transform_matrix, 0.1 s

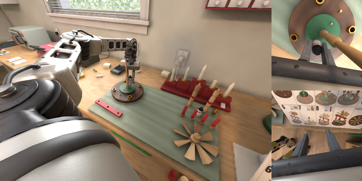R 367 -334 1095, 41 28 -87, 57 -82 0, 44. L 430 498 945, -18 -16 -97, -65 76 0, 24. Base. Head 49 41. Camera 95 64 1328, 50 57 -65, 75 -66 0
right matrix: 0.710 0.572 0.412 0.367 0.496 -0.821 0.285 -0.334 0.501 0.002 -0.866 1.095; gripper: 0.044
left matrix: -0.737 -0.652 -0.177 0.430 -0.633 0.758 -0.157 0.498 0.237 -0.004 -0.972 0.945; gripper: 0.024
base: 0.000 0.000 0.000
head: 0.851 0.710

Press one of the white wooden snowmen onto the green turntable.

right matrix: 0.710 0.571 0.411 0.367 0.495 -0.821 0.285 -0.335 0.500 0.002 -0.866 1.095
left matrix: -0.737 -0.653 -0.177 0.431 -0.634 0.757 -0.158 0.497 0.237 -0.004 -0.972 0.934; gripper: 0.000
head: 0.848 0.710
